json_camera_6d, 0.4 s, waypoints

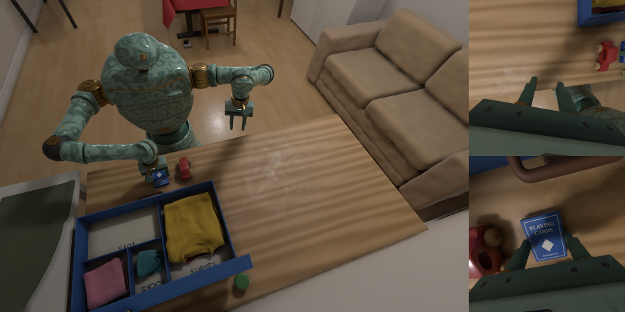R -352 94 992, -3 55 84, -94 27 -21, 67. L 13 -126 913, -6 68 73, -100 -6 -3, 38. Base. Camera 1677, 4 -54 -84
{"right": {"position": [-0.352, 0.094, 0.992], "rotation": [0.342, 0.791, -0.507, -0.939, 0.273, -0.208], "gripper": 0.067}, "left": {"position": [0.013, -0.126, 0.913], "rotation": [-0.025, 0.734, -0.679, -0.998, -0.061, -0.030], "gripper": 0.038}, "base": [0.000, 0.000, 0.000]}

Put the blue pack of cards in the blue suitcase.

{"right": {"position": [-0.352, 0.094, 0.992], "rotation": [0.341, 0.793, -0.505, -0.940, 0.272, -0.208], "gripper": 0.061}, "left": {"position": [0.013, -0.126, 0.913], "rotation": [-0.025, 0.733, -0.679, -0.998, -0.061, -0.030], "gripper": 0.038}, "base": [0.000, 0.000, 0.000]}
